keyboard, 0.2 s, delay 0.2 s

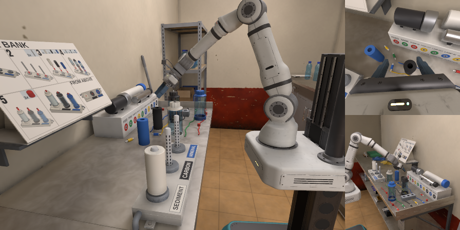R -84 209 1038, -69 71 -15, -20 1 98, 78. Base. Camera 413, -1 30 95, 100 3 0

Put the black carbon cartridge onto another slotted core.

> w1
